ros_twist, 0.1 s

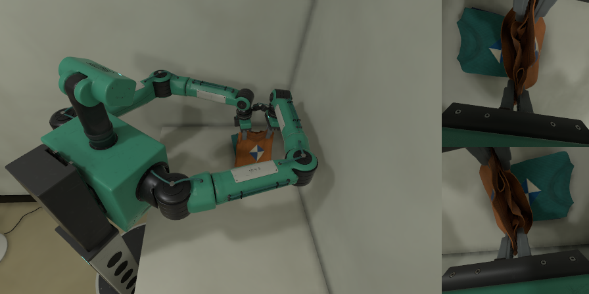R 665 -288 178, -11 5 -99, 77 64 -6, 8. L 591 -202 178, 2 -10 -99, -77 -63 5, 6. Base. Camera -191 -569 1018, 58 36 -73, 57 -82 4

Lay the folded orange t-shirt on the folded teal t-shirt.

right_twist: {linear: {x: 0.074, y: 0.055, z: -0.053}, angular: {x: -0.07, y: 0.07, z: -0.01}}
right_gripper: {position: 0.008}
left_twist: {linear: {x: 0.068, y: 0.056, z: -0.051}, angular: {x: -0.13, y: 0.12, z: -0.03}}
left_gripper: {position: 0.000}
cmd_vel: {linear: {x: 0.000, y: 0.000}, angular: {z: 0.00}}
